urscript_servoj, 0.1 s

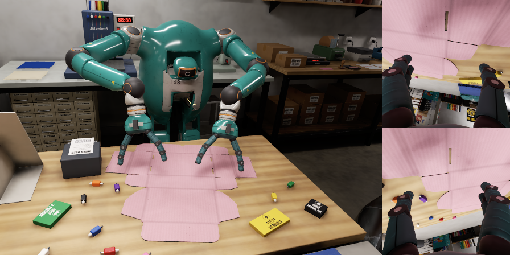R joints 72 59 -68 89 68 -64 -25, 592 -249 70, 40 6 -92, 24 96 16, 126, tips 0 -75 146, 12 74 147, -12 74 147. L joints 82 26 -70 60 66 -54 -47, 663 2 67, 46 -26 -85, 24 96 -16, 126, tips 0 75 145, 12 -74 147, -12 -74 147. Torso joints 485. Base. Camera 1390 -321 564, -87 26 -43, 26 96 5
servoj([1.2511, 1.0367, -1.1809, 1.5579, 1.1868, -1.1085, -0.4391]) # right
rq_move(0) # right
set_thumb([0.000, -0.075, 0.146]) # right
set_index([0.012, 0.074, 0.147]) # right
set_middle([-0.012, 0.074, 0.147]) # right
servoj([1.4254, 0.4523, -1.2212, 1.0483, 1.1469, -0.9463, -0.8248]) # left
rq_move(0) # left
set_thumb([0.000, 0.075, 0.145]) # left
set_index([0.012, -0.074, 0.147]) # left
set_middle([-0.012, -0.074, 0.147]) # left
set_torso([0.485])
set_base([0.000, 0.000, 0.0000])

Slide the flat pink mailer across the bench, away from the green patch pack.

servoj([1.2395, 1.0361, -1.1791, 1.5406, 1.1824, -1.0879, -0.4487]) # right
